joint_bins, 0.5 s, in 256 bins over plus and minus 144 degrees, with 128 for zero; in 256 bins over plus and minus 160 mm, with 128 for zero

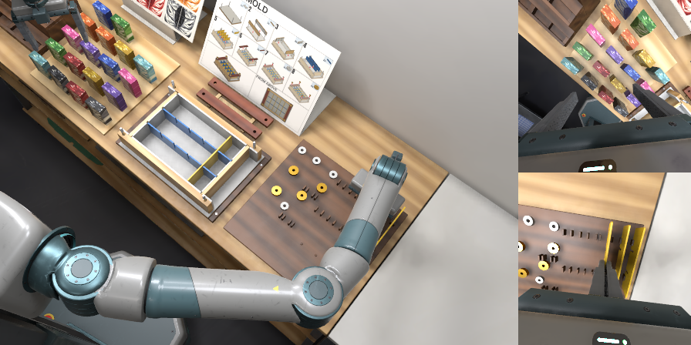R joints 78 69 -85 70 -92 83 13, 589 -660 85, 0 0 -100, -21 -98 0, 3. L joints 91 51 -82 103 -87 98 -87, 599 305 223, -1 0 -100, 64 -76 0, 128. Torso joints 759. Camera 45 -619 1379, 36 19 -91, 47 -88 0

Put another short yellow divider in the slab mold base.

130 127 130 143 127 132 144 0 128 128 128 128 128 128 128 255 128
